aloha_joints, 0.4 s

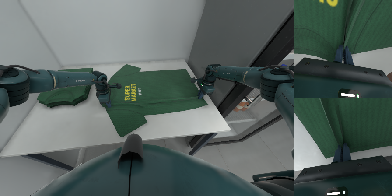R joints 80 39 -116 44 -71 62 -88, 568 -411 815, 0 1 -100, 100 1 0, 4. L joints 86 20 -124 61 -75 58 -52, 561 183 815, 0 1 -100, -100 -1 0, 6. Torso joints 433. Base. Head -6 48. Camera 107 -8 1359, 66 -7 -74, -10 -99 0
[1.505, 0.358, -2.159, 1.065, -1.307, 1.017, -0.907, 0.05, 1.398, 0.673, -2.018, 0.775, -1.242, 1.091, -1.534, 0.04, 0.433, 0.000, 0.000, 0.000, -0.104, 0.839]

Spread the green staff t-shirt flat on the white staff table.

[1.547, 0.382, -2.155, 1.112, -1.306, 1.040, -0.893, 0.00, 1.440, 0.702, -2.023, 0.825, -1.256, 1.115, -1.513, 0.00, 0.433, 0.000, 0.000, 0.000, -0.104, 0.838]
